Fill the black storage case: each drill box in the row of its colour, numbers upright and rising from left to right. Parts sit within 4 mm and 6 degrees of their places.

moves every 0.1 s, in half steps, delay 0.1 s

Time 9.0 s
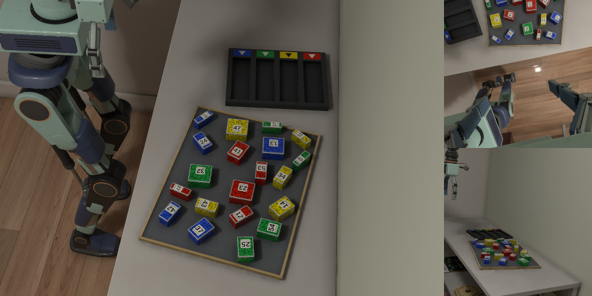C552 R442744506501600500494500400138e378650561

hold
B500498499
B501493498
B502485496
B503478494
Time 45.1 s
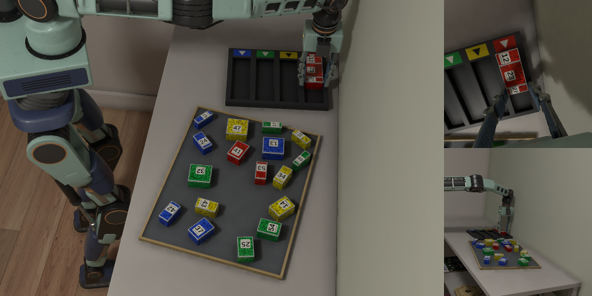C552 R570812554500600500600500494054e489725524

R492462490500496500500
R476448472500486500500
R458450451500476500500
R444462435500468500500
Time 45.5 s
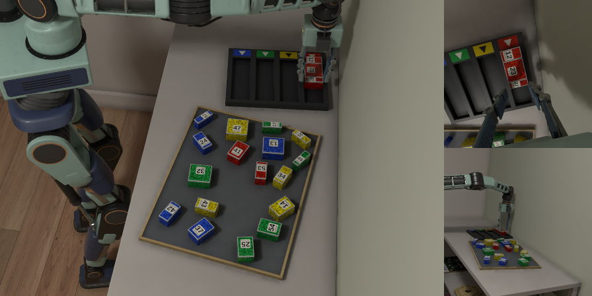C552 R568805552500600500600500499054e487720520

R435480427503464501508
R431490422501460502500
R430496420501460502500
R430500420501460502500
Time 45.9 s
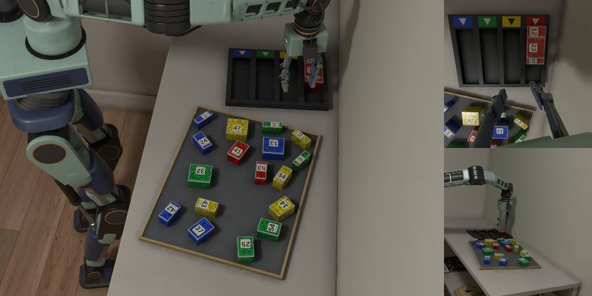C552 R555799537501600500597499525062e476710501

R432502424501462502500
R432502424501462502500
R431500422499460503500
R430500420499460503500
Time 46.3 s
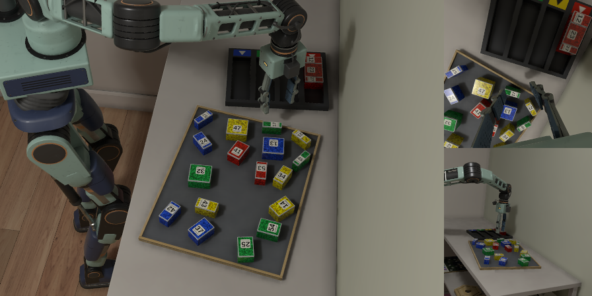C552 R540799520501600501586499552062e462707485

R432502424501462502500
R433506424501462502500
R440510430501466502500
R449514444501472502500
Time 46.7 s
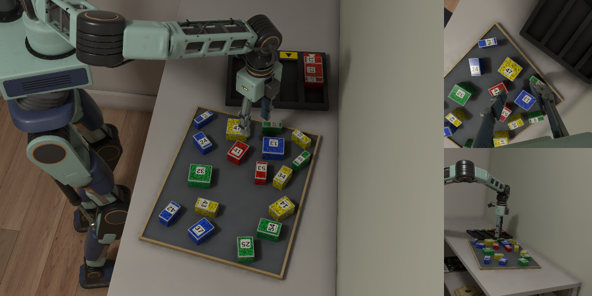C552 R526799503501600501567499574062e446705473

R464516462498480501500
R480516477498488501500
R492514490
R499510496
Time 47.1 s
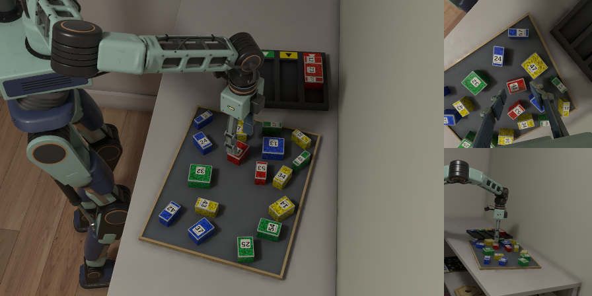C552 R518802494501600500554499584062e437707468

hold
R501502502
hold
hold
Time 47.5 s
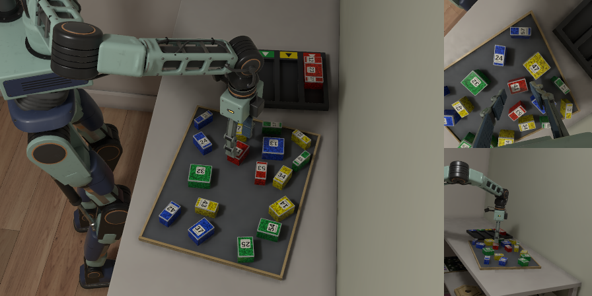C552 R518804493500600500554500584062e437707468

hold
R500512500500498500500e506490506
R500524500e512486511
R500528500e511494507
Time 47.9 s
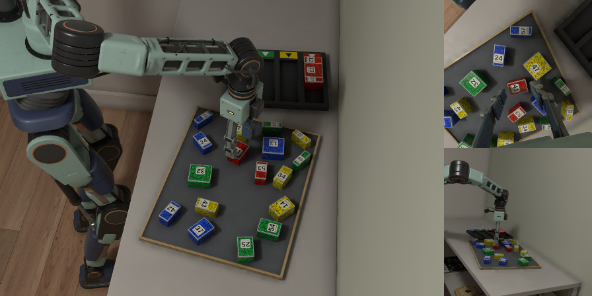C552 R517806493500600500553500585062e438707469

R500524500500500500492
R500516500
R500510500
hold
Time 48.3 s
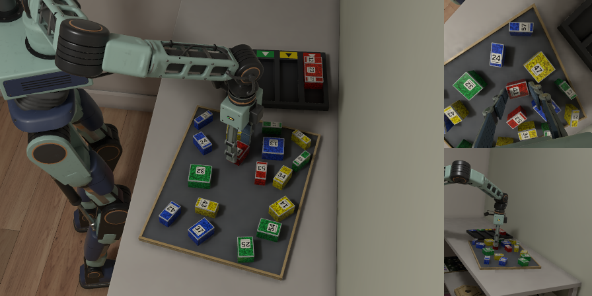C552 R518810493500600500553500585054e439707469

hold
R500500500500500500489
hold
hold
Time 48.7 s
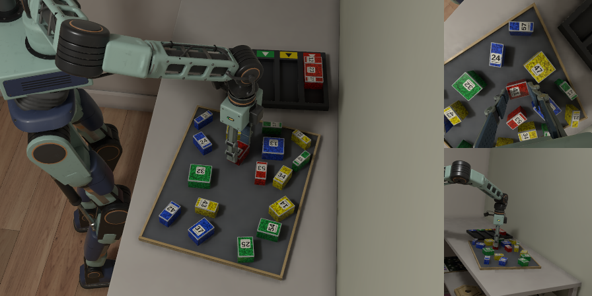C552 R518811493500600500553500585049e440707469

hold
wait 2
R500486500
R503468501500502500500
R506452506500504500500
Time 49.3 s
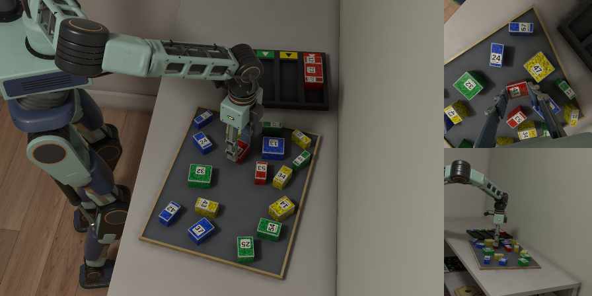C552 R518809493500600500553500585049e439706469

R517446518500510500500
R539452539500522500500
R559468560501534502500
R571484571500538500500
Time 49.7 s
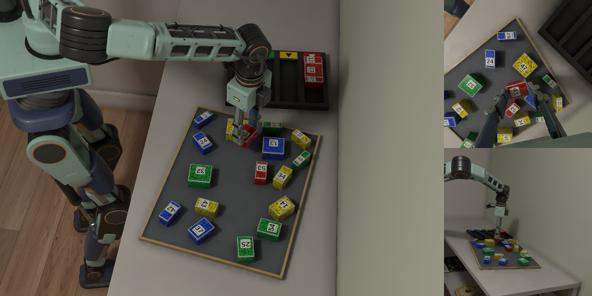C552 R523798499500600501563499577049e442701473

R572492575500540500500
R572496573499542498500
R572500573499542498500
R572500573499540498500
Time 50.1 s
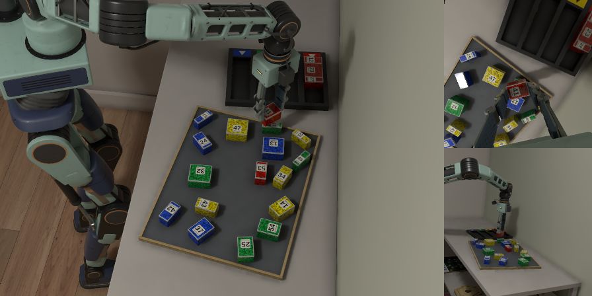C552 R539797515500600501584500554049e458702484

R570500573499540498500
R572500575499542498500
R572500575499542498500
R572504575499540498500
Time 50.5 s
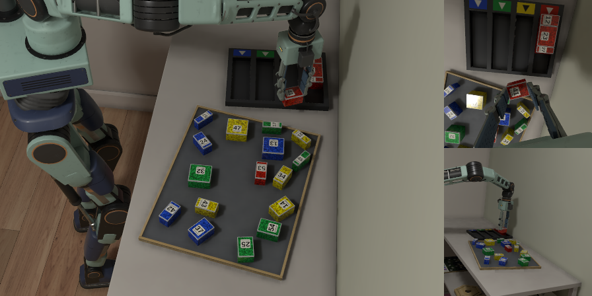C552 R554797531499600500597501526049e473706498

R568508569499538498500
R556514557499532498500
R543516546499526498500
R529516528499516498500
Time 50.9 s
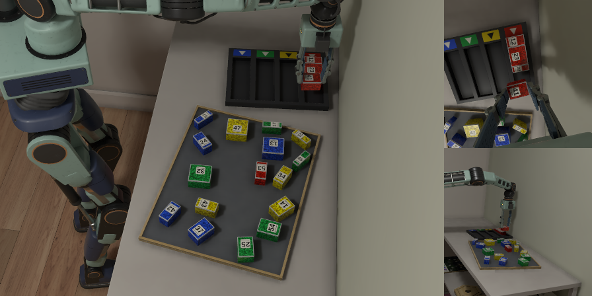C552 R567799546499600500600501500049e485714516

R515516514499508498500
R506512504
R500506500
R499502498
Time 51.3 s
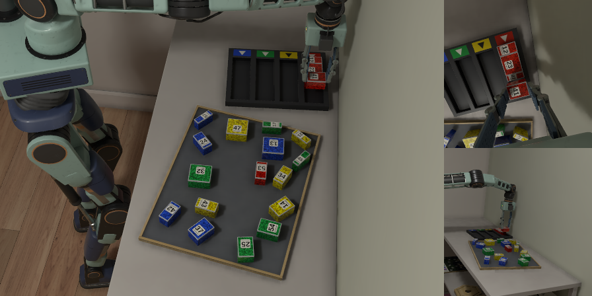C552 R570802549500600500600500494049e488718522

hold
hold
R500508500
R499514498502500499500
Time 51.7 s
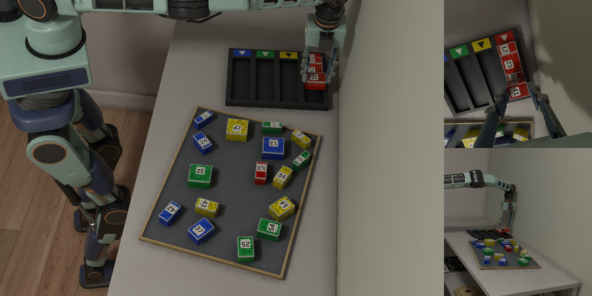C552 R570802548500600500600500494049e487718522

R499522498
R500526500
R501528502
R501526502
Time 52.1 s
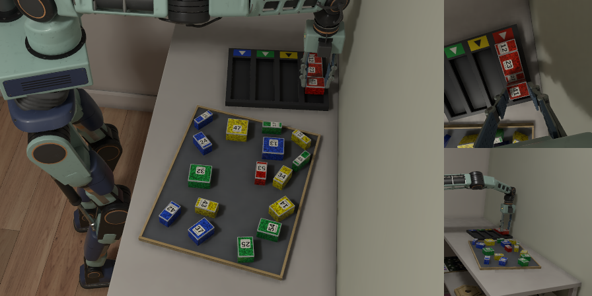C552 R570807548500600501600500494049e488720521

R500522500
R500516500
R500510500
hold
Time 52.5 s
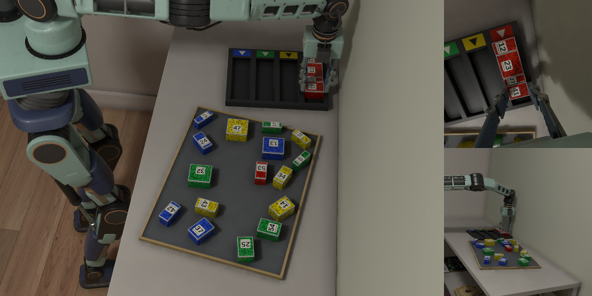C552 R570811548500600501600500494049e488723521

hold
R500502500500498500510
R500502500500498500505
R500500500500500500500
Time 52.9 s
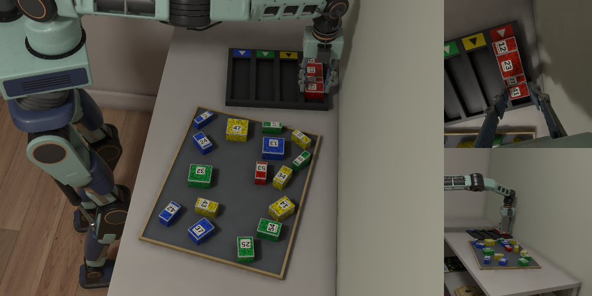C552 R570812548500600501600500495057e488723521

hold
hold
hold
R500492500
R500480500
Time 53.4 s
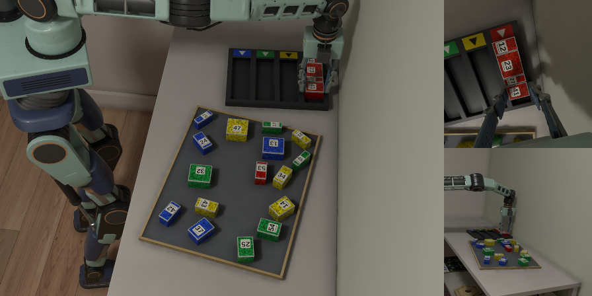C552 R570812548500600501600500494054e488723521

R494464489500508500500
R484450472500520500500
R472450448500534500500
R458464428501548502500
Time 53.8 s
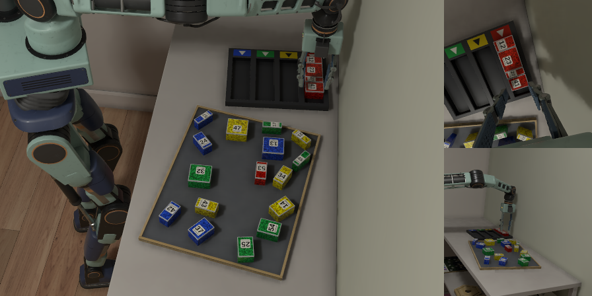C552 R568803544500600500599500484054e486718518

R451480413501556502508e454450435
R449490408501560502500
R450496409500560500500
R450500409500560500500
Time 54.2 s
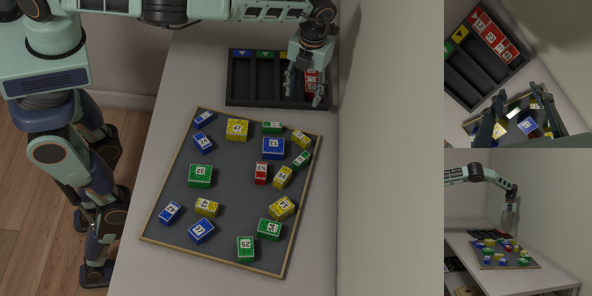C552 R558799526500600501584500445062e477707504

R448500410501560502500
R447500408501560502500
R450500409500560500500
R448500410500560500500
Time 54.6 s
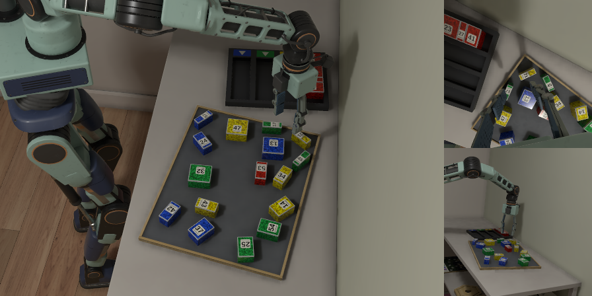C552 R547799506501600501551500414062e466701493

R448502410501560502500
R450504409501558502500
R455508418501552502500e462498469
R463512435500544500500e466506469
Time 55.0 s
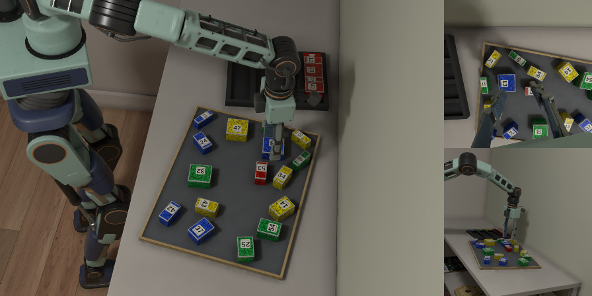C552 R536800486500600501510501400062e455696485

R474516454498532501500
R485518474498518501500
R494514489500508500500
R496510495
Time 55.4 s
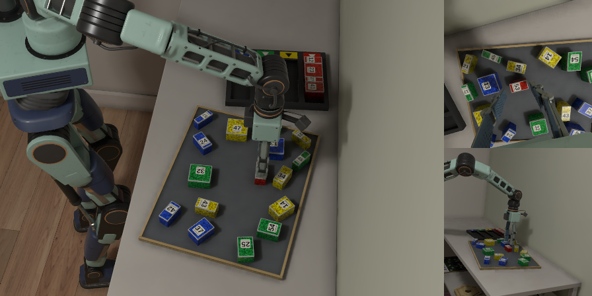C552 R531803478501600501489501401062e450697480

hold
R500502500
hold
hold
R500512500
